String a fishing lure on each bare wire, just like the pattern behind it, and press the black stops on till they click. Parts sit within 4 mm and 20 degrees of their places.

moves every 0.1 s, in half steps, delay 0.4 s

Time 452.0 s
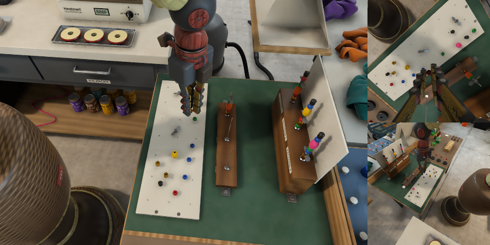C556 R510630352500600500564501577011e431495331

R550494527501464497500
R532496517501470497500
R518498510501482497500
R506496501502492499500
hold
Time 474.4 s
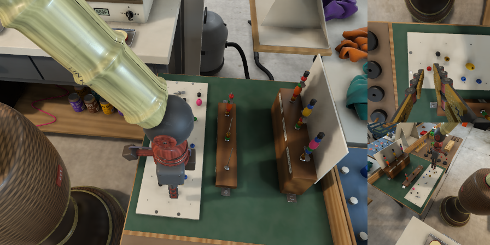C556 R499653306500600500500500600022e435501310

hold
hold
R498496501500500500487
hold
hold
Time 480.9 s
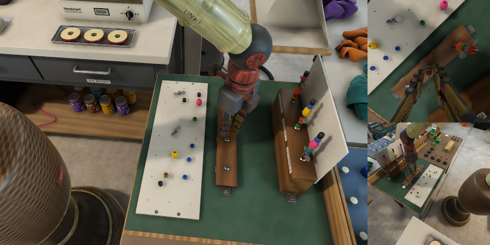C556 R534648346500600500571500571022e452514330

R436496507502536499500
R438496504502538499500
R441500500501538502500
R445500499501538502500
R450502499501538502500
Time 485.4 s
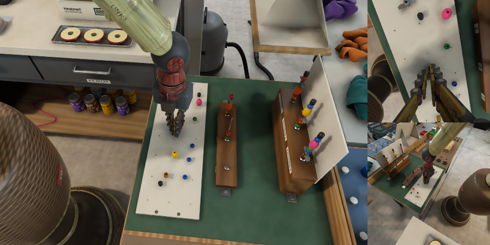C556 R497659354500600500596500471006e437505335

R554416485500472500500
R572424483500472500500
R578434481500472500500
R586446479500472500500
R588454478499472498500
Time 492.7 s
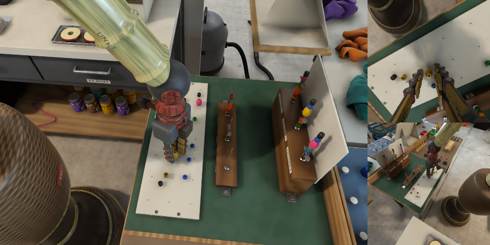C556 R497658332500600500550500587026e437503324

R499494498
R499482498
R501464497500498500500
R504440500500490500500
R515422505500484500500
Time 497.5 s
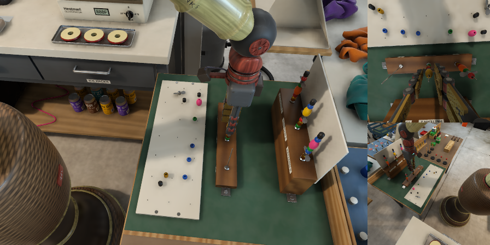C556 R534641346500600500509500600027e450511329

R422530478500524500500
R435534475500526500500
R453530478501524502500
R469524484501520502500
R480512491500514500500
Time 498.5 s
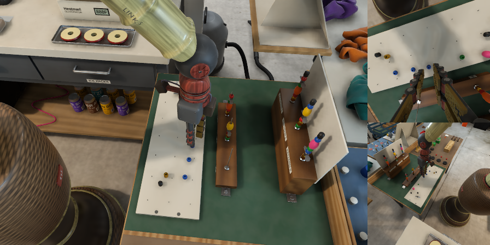C556 R510650341500600500534500594022e439504327

R499520498
R498530497
R499532498
R499526498
R496520498
R498512497
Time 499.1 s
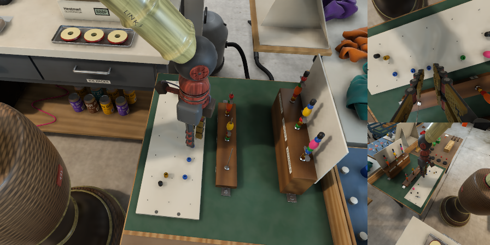C556 R510652341500600500534500594022e440505327

hold
hold
R499496498500500500487
hold
hold
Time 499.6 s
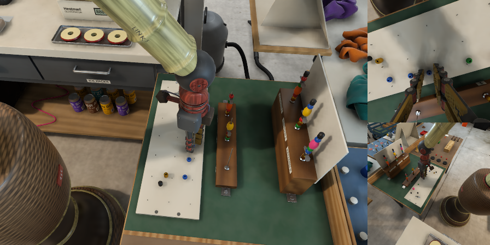C556 R510659341500600500534500594022e444509328

hold
hold
hold
R497494499
R497482499
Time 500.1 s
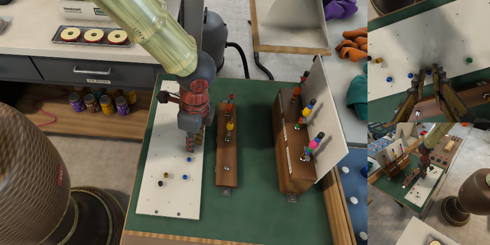C556 R510659341500600500534500594014e444509328

R499466498
R501446497500494500500
R503430498500490500500
R512418500500488500500
R523412502500488500500
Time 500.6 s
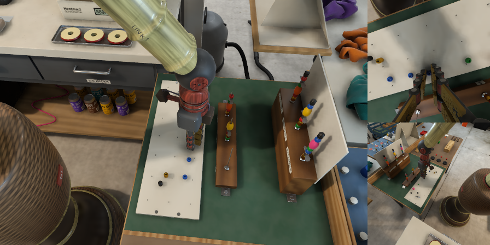C556 R510657341500600500534500594011e443508328

R537414505501488502500
R548422508501488502500
R559436507500488500500
R567448509500486500500
R566468510500486500500
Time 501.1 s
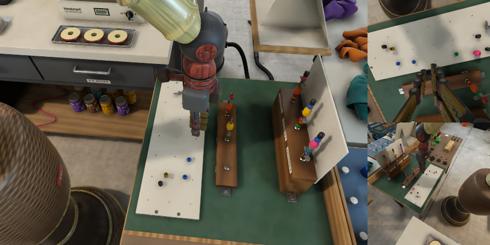C556 R514638341501600500525500597011e436500327

R556488510500488500500
R539502506500490500500
R524504504499492498500
R509502499
R501498497
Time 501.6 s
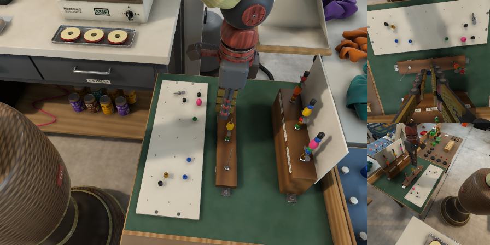C556 R530625344500600500513500599011e440501327

R498498497502500499500
hold
hold
hold
R499496498
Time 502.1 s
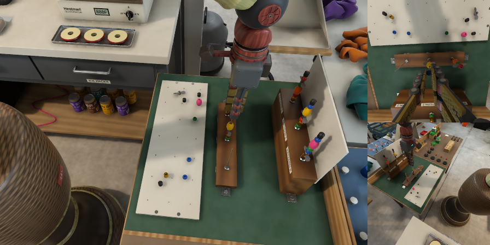C556 R535626345500600500508500600011e445505328

R499500498
R497506499
R497512499
R496514498
R498516497
R498520497
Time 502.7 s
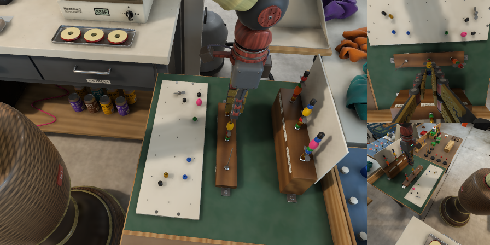C556 R535627345500600500508500600011e445505328

R499520498
R499520498
R499514498
R496506498
hold
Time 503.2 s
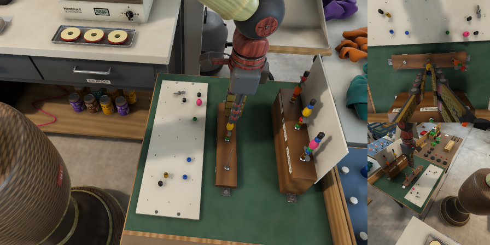C556 R535632345500600500508500600011e447507329

hold
hold
R499498498500500500511
hold
hold
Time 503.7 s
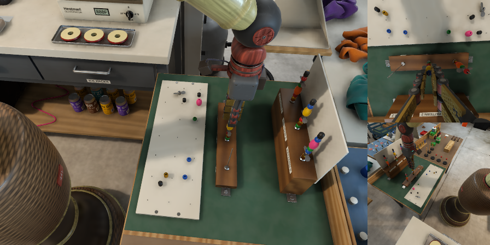C556 R535635346500600500508500600011e448508329

hold
hold
R498496497
R493496497
R485494498
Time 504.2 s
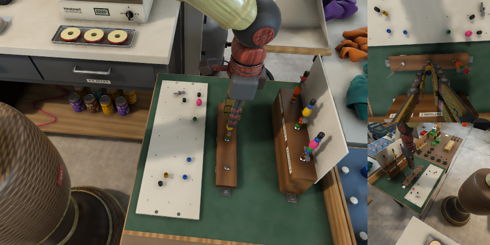C556 R535635346500600500508500600017e448509329

R472494501
R456492502
R442496492500496500500
R433506474500490500500
R429516455500486500500
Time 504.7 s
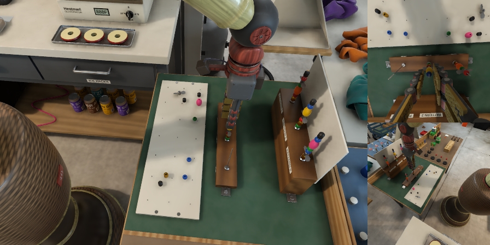C556 R533635346500600500508500600022e447508329

R431524444501484502500
R434528440501482502500
R434530440500482500500
R432528441498484501500
R434528440498484501500
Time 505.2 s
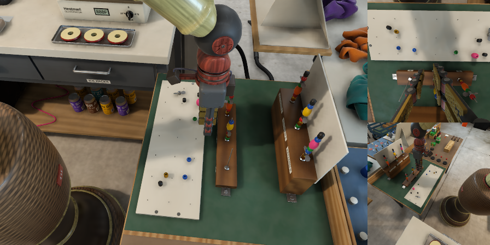C556 R517637340501600500501500600022e438501327

R440526446498482501500
R449522454500482500500
R462516467500486500500
R473510477498488501500
R483506485498492501500
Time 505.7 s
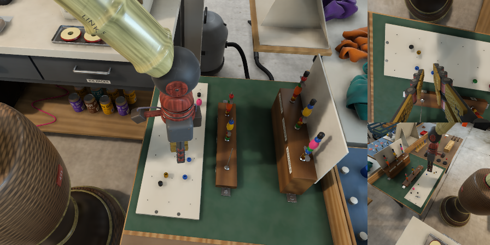C556 R500646324500600500485500599022e431498320

hold
hold
hold
hold
hold
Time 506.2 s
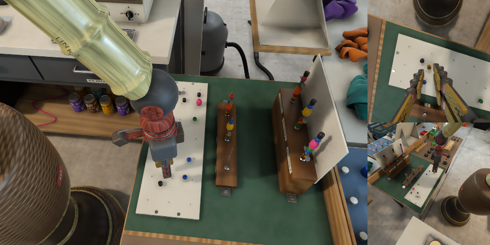C556 R492650317500600500474500597022e429497316

R498496501
hold
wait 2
R499512498
R497528499
R496536498
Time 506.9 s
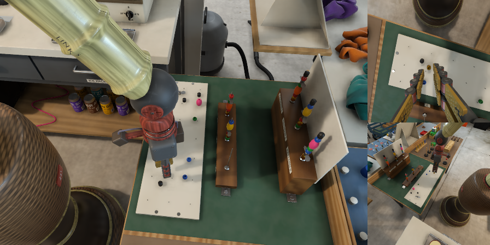C556 R493650318500600500474500597022e429497316

R497530499
R499522498
R497516499
hold
hold
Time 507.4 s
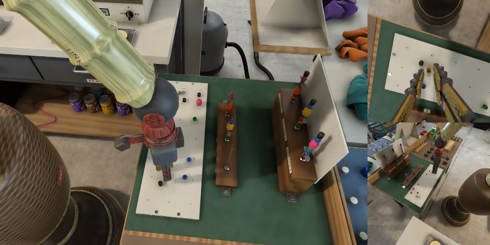C556 R492656318500600500474500597022e432500316

R499496498
R499498498500500500487
hold
hold
hold
R497496499
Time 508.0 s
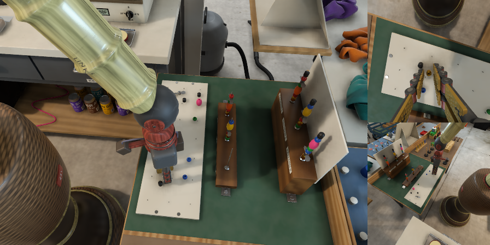C556 R492659318500600500474500597022e434502316

hold
R497488499
R499476498
R504454500500504500500
R513430501500510500500
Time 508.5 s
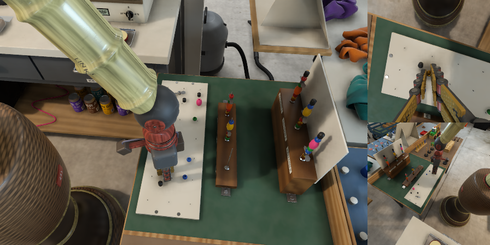C556 R492659318500600500474500597009e435502316

R528416503500514500500
R549414507500516500500
R570420510501518502500
R585430510501518502500
R592442510500516500500
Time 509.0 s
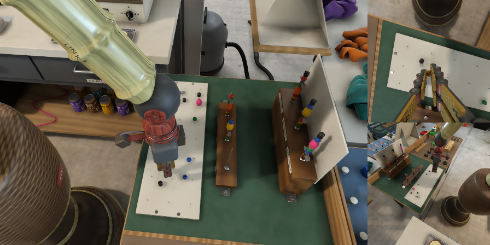C556 R494650318500600500477500597009e430498316

R596452510500516500500
R590462511500516500500
R577476510501518497500
R558488508501516497500
R538494504501512497500
